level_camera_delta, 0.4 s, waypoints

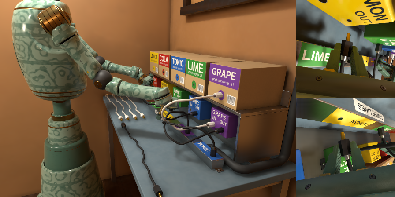R 119 358 1038, 29 54 79, -94 0 34, 20. L 59 352 1280, 69 61 -40, 22 -70 -68, 20. Base. Camera 1253, 0 28 96, 100 1 0

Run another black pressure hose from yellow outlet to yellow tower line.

R498505498501500500480 L503499504500500500480 B500500500
